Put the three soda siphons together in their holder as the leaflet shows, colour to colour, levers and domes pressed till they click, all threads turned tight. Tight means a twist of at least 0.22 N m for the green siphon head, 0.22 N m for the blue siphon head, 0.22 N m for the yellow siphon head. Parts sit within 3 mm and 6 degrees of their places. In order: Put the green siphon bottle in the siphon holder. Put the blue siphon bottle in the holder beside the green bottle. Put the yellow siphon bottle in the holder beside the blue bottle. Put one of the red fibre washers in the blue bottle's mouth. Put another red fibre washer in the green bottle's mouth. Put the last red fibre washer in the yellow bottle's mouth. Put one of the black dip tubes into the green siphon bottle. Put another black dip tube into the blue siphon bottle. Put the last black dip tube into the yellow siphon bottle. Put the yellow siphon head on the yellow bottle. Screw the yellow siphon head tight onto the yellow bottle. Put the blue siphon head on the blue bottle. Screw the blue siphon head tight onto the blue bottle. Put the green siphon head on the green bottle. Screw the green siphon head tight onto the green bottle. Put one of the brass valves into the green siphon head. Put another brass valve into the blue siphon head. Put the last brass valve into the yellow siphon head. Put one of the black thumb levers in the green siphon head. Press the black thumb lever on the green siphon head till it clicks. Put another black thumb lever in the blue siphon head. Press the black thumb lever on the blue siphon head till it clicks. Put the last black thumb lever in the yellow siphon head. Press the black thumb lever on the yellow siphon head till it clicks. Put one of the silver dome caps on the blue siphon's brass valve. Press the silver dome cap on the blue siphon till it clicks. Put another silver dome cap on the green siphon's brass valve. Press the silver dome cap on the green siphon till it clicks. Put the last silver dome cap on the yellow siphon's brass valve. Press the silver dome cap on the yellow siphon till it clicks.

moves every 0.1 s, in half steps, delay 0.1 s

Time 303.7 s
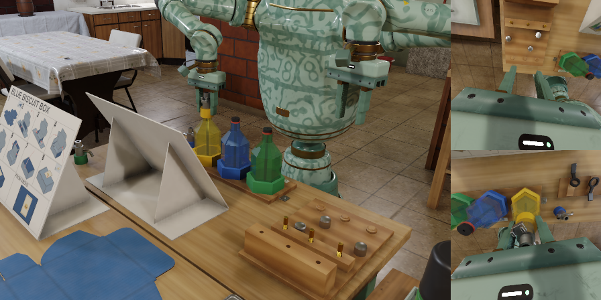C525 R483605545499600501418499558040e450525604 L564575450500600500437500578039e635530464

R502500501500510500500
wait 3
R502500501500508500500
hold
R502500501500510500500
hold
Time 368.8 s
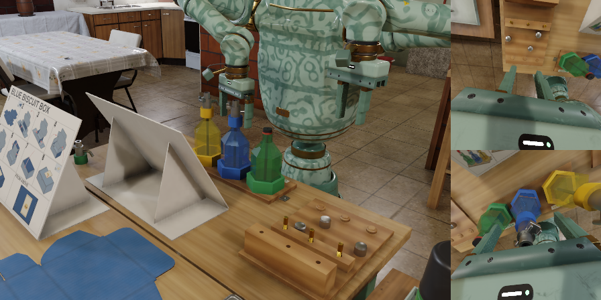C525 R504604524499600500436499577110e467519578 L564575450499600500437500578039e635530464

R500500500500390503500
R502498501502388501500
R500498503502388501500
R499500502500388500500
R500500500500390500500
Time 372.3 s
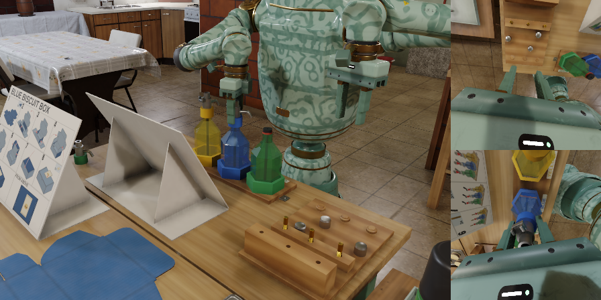C525 R505604525499600500542501591041e467569582 L564575450499600500437500578039e635530464

R500500500499500502496
R500500500499500502509
hold
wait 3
R500500500500542500490
R500500500498586499500
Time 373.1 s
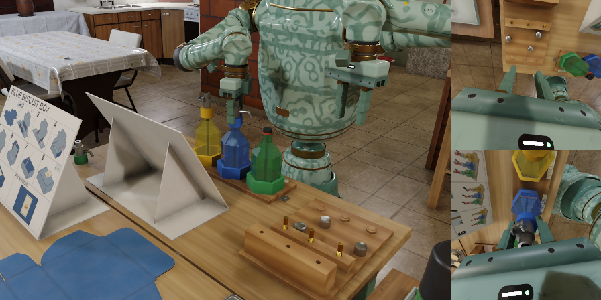C525 R505604525499600500542501591041e467569582 L564575450500600500437500578039e635530464

R498500499498602499500e486470502
R498500499498602499500
R500500497497602500500
R500500500497602500500
R498500499497602500500e491472499
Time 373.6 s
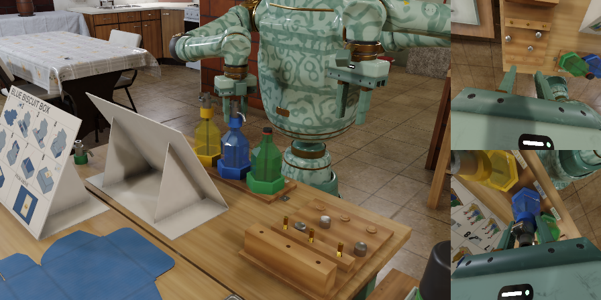C525 R505604525499600500597501526040e463560582 L564575450499600500437500578039e635529464

R498500499498604499500
R498500499498604499500
R500500500497602500500
R500502500497602500500
R498500499498602499500e497470498
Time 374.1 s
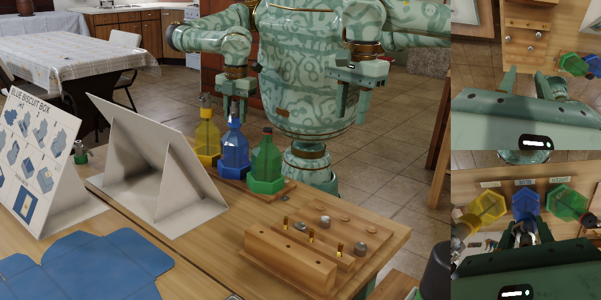C525 R505604525499600500577501436040e461551581 L564575450499600500437500578039e635530464

R500500497498604499500
R501502498497604500500
R500502500497602500500
R498502499496602499500e499474502
R498502499496602499500
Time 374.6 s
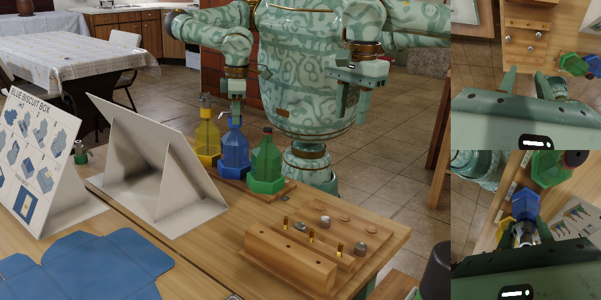C525 R505604525499600501492501400040e461542580 L564575450499600500437500578039e635530464

R498502499497602500500
R498502499497604500500
R498502499497596500500
R498502499497560500500
hold
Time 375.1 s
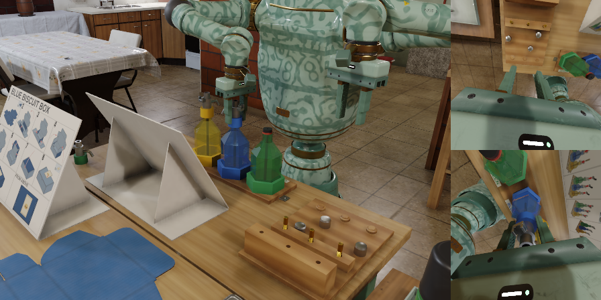C525 R505604525499600501415500447040e462533579 L564575450499600500437500578039e635530464

hold
hold
R499502502496530502500
R499502502496558502500
R497502500499570502500
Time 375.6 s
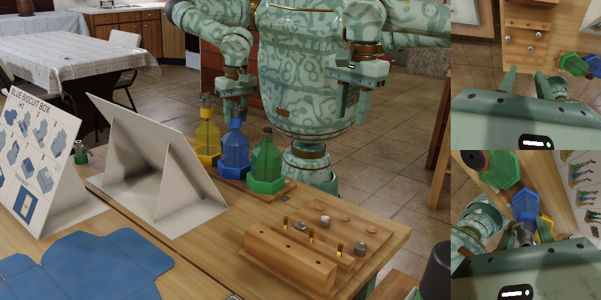C525 R505604525500600500407500463040e462531579 L564575450499600500437500578039e635530464

R498502499499566502500e505486496
R500502500499550502500
R499502502499530502500
R499502502499520502500
R499502502499520502500
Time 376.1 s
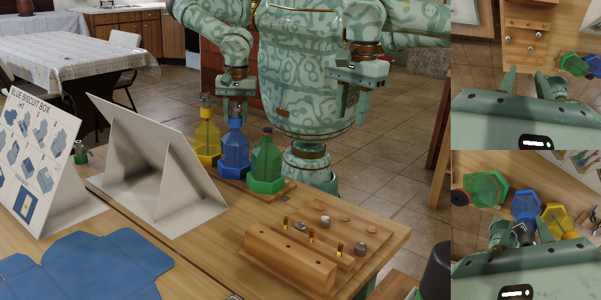C525 R505604524500600501401499513040e463527579 L564575450500600500437500578039e635530464

R499502502499520502500
R499502502499518502500
R500500500500496500500
hold
hold
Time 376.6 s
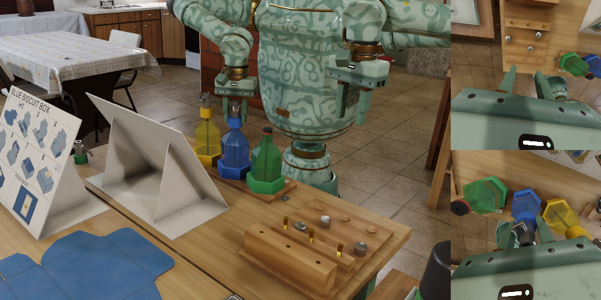C525 R504604524499600501403499524040e464526579 L564575450499600500437500578039e635530464

hold
hold
R500500500500494500500
R500500500500490500500
R499500502500488500500
R499500502500486500500
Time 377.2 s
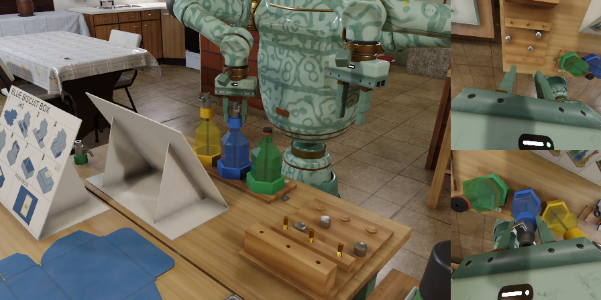C525 R505604524499600500402499519040e464527578 L564575450499600500437500578039e635530464

R499500502500484500500
R499498502500484500500
R499498502500484500500
R499498502500482500500
R499498502500480500500
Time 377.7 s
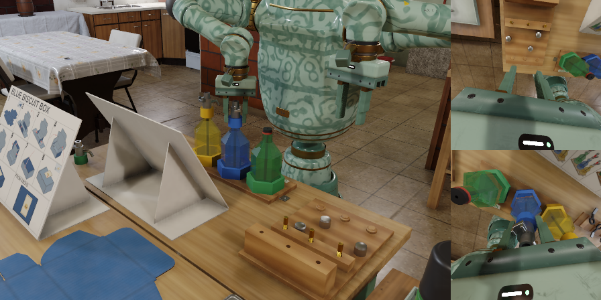C525 R505604524499600500400499507040e463528579 L564575450499600500437500578039e635530464

R499498502500472500500
R499498502500442500500
R499498502500412500500
R499498502500396500500
R499498502502392501500
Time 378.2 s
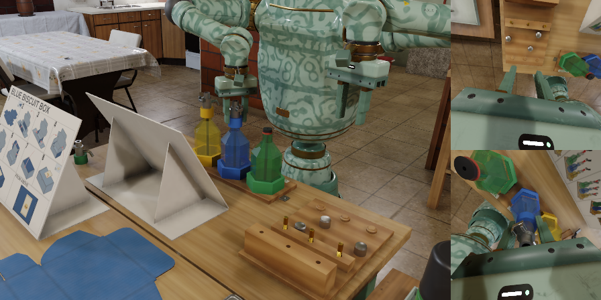C525 R505604524500600500407500463040e462532580 L564575450499600500437500578039e635530464

R497498500500394503500
R497498500499402502500
R497498500499438502500
hold
R498498499499496502500
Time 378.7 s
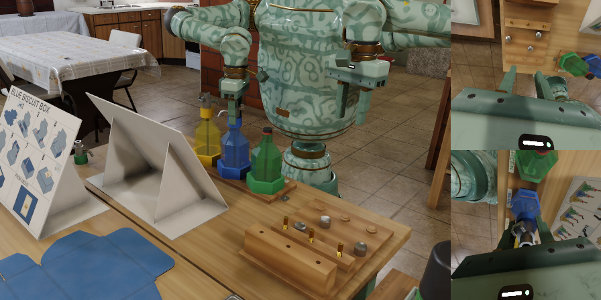C525 R505604524500600501468501405040e461540580 L564575450499600500437500578039e635530464

hold
hold
R499500502499502502510
R499500502499502502504
hold
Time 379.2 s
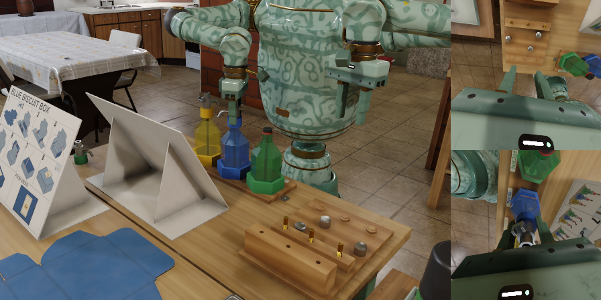C525 R504604524500600501470501405050e461541580 L564575450499600500437500578039e635530464

hold
R502498501500500500521
hold
hold
hold
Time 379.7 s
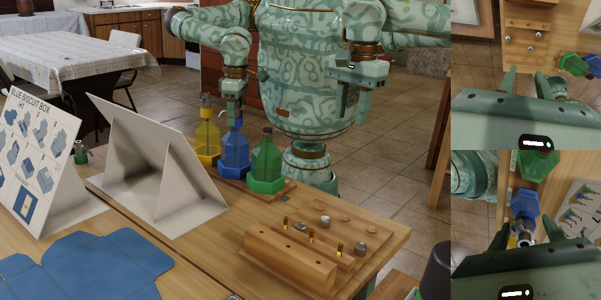C525 R504604524500600501470501405065e461540580 L564575450500600500437500578039e635530464

R500500500499500502510
R502500501
R502498504
R502498507
R502500507
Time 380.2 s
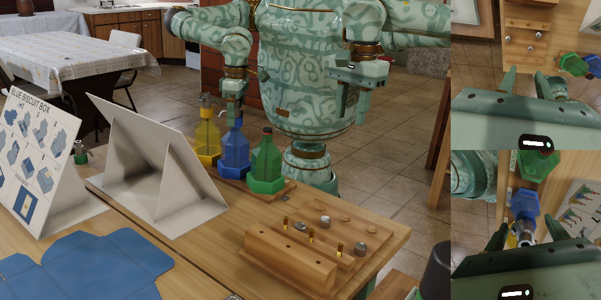C525 R505604525499600500470500405075e461540580 L564575450500600500437500578039e635530464

hold
hold
hold
R499498502500500500467
hold
hold
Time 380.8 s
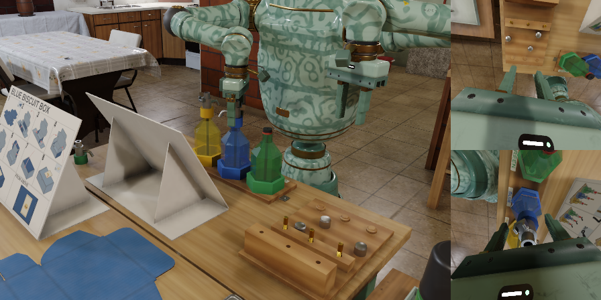C525 R505604526499600500470500405075e460540581 L564575450500600500437500578039e635530464

R502500501
R502500501500500500533
hold
hold
hold
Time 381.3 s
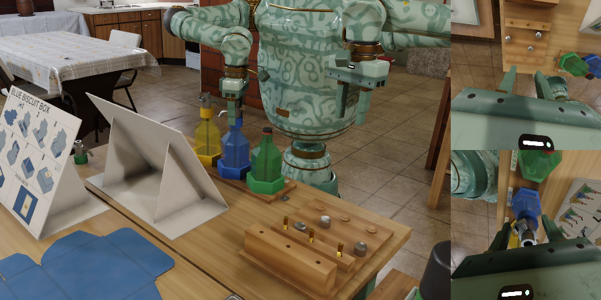C525 R505604525499600500470500405063e460540581 L564575450500600500437500578039e635530464

hold
hold
R502498501500500500467
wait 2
R500500500
R499500502500500500533
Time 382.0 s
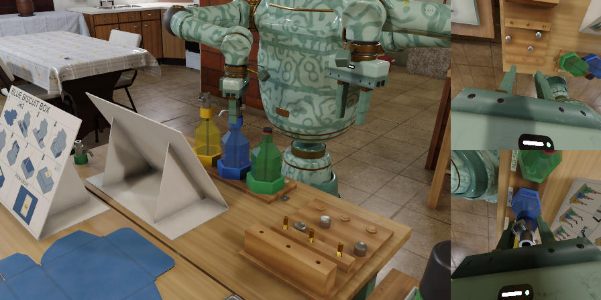C525 R505604525499600500470500405042e460540581 L564575450500600500437500578039e635530464

R500500503
hold
hold
hold
hold
hold
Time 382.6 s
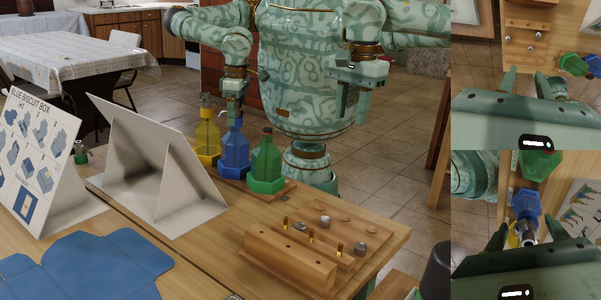C525 R505604526499600500470500405075e460540581 L564575450500600500437500578039e635530464

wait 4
R500500500500500500468
hold
hold
hold
R502498501500500500531
hold
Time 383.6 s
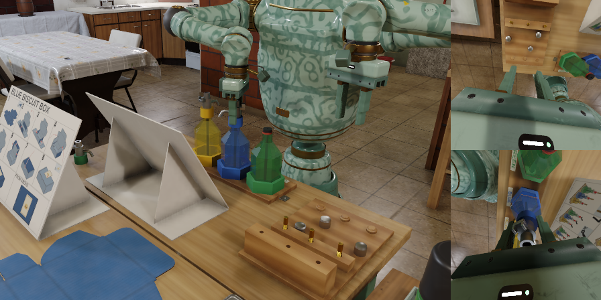C525 R505604525499600500470500405044e460540581 L564575450500600500437500578039e635530464

hold
hold
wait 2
R499500502500500500468
hold
hold
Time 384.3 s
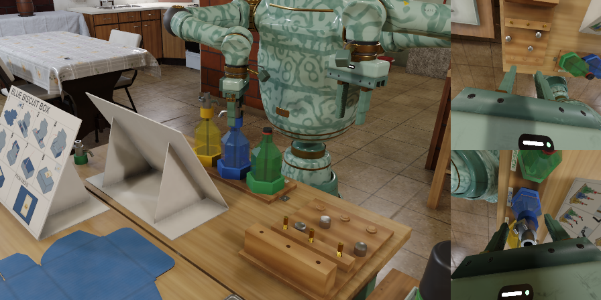C525 R505604525499600500470500405060e460540581 L564575450500600500437500578039e635530464

hold
R502498501500500500532
hold
hold
hold
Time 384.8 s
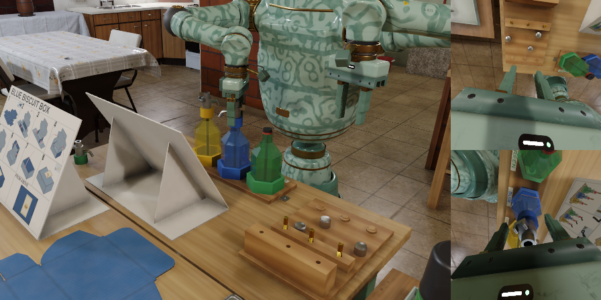C525 R505604525499600500470500405075e460540581 L564575450500600500437500578039e635530464

R502500501500500500468
hold
hold
hold
R499500502500500500532
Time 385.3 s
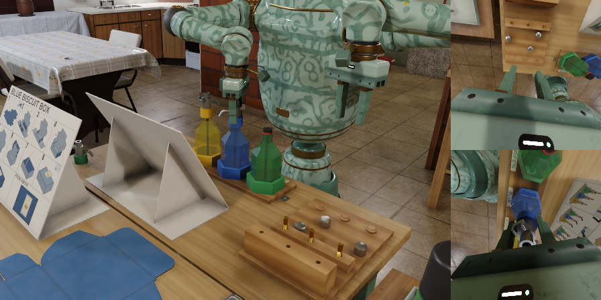C525 R505604525499600500470500405043e461540581 L564575450500600500437500578039e635530464

hold
hold
hold
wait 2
R501498498500486500500
R502498497498472499500
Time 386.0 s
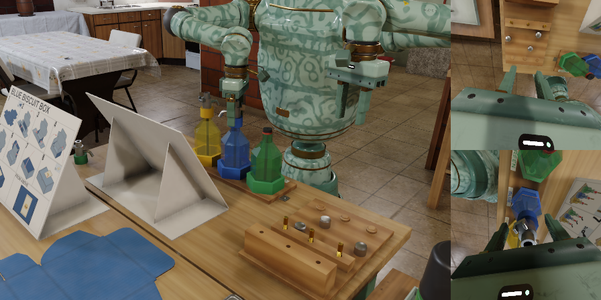C525 R505604526499600500470500405075e460540581 L564575450500600500437500578039e635530464

R502500497498466499500
R500500497500464500500e500522500
R500498497500464500500
R500500497500466500500
R500500497500466500500
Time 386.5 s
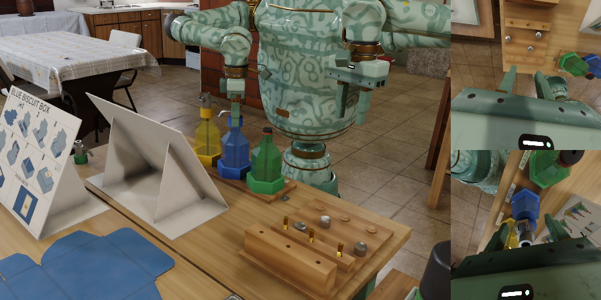C525 R505604525500600500500500400075e460544581 L564575450500600500437500578039e635530464

R501500498500468500500
R501498498500480500500
hold
hold
hold
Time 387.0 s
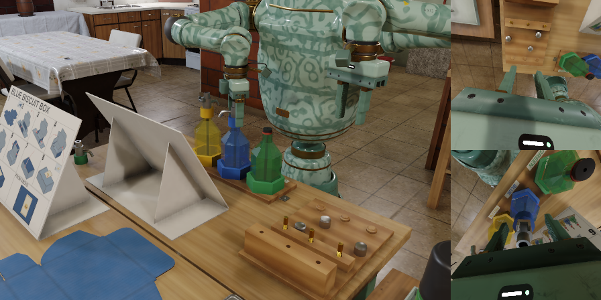C525 R505604524500600500522500402075e461546580 L564575450499600500437500578039e635530464

hold
hold
hold
R500500503500500500469
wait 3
R501498498500500500531
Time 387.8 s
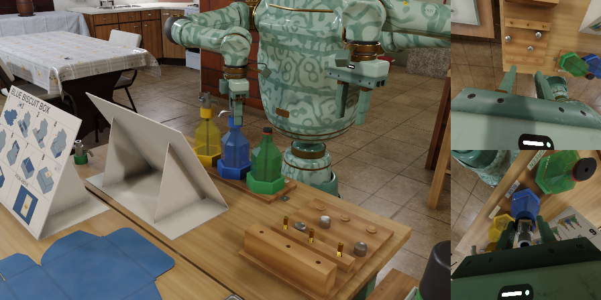C525 R505604524500600500522500402044e461546581 L564575450500600500437500578039e635530464

hold
hold
hold
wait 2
R500500503499516502500
R500500503499530502500
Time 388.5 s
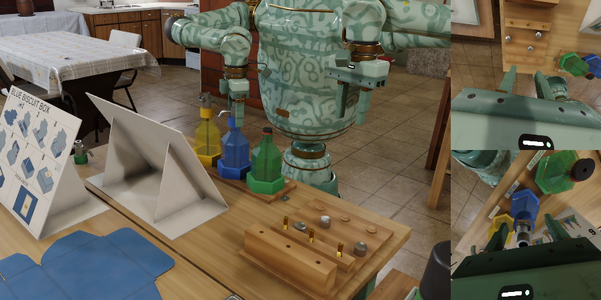C525 R505604524500600500521500402075e461546580 L564575450500600500437500578039e635530464

R498500503499534502500
R498500503500534500500
R500498503500536500500
R500498503500536500500
R500498503500534500500
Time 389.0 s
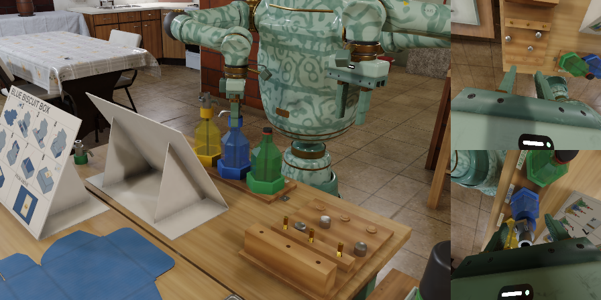C525 R505604524499600500488500401075e461543581 L564575450500600500437500578039e635530464

R500500503500532497500
R500500503500520497500
R500500503500506500500
hold
hold
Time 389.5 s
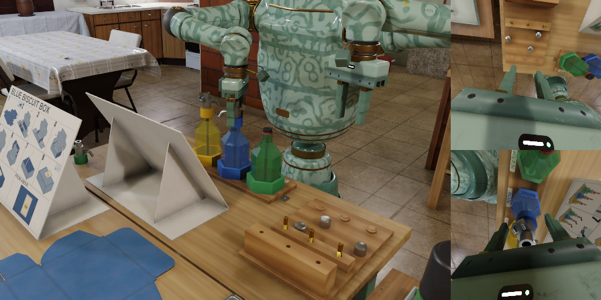C525 R505604525500600500470500405075e460541581 L564575450500600500437500578039e635530464

R500498500
hold
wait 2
R500500500500500500481
R500500500500500500473
hold
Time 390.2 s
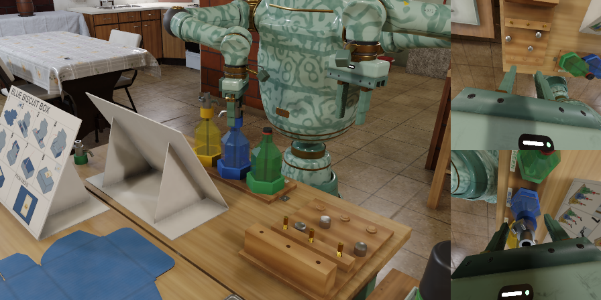C525 R505604525500600500470500405057e460541581 L564575450500600500437500578039e635530464

hold
hold
R500498500500500500497
R500498500500500500496
hold
R502500501500500500497
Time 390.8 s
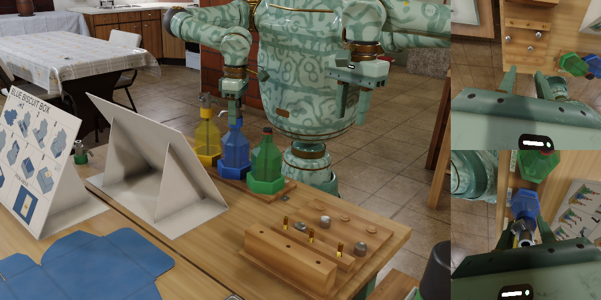C525 R505604525500600500470500405044e460541581 L564575450500600500437500578039e635530464

hold
R500500500500500500497
hold
hold
R500498500500500500496
R500498500500500500509
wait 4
R500500500499504502490
